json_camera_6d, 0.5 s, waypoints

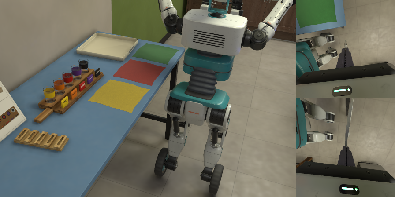R 543 -426 2121, -4 84 55, 37 -50 79, 2. L 366 -471 2174, -4 84 54, 37 -49 79, 2. Base. Camera 961, 4 -83 -55
{"right": {"position": [0.543, -0.426, 2.121], "rotation": [-0.928, -0.232, 0.290, 0.370, -0.495, 0.786], "gripper": 0.002}, "left": {"position": [0.366, -0.471, 2.174], "rotation": [-0.926, -0.238, 0.292, 0.374, -0.491, 0.787], "gripper": 0.002}, "base": [0.000, 0.000, 0.000]}

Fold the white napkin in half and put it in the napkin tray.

{"right": {"position": [0.543, -0.426, 2.121], "rotation": [-0.928, -0.231, 0.291, 0.370, -0.496, 0.786], "gripper": 0.003}, "left": {"position": [0.366, -0.471, 2.174], "rotation": [-0.926, -0.239, 0.292, 0.375, -0.492, 0.786], "gripper": 0.004}, "base": [0.083, 0.000, 0.000]}
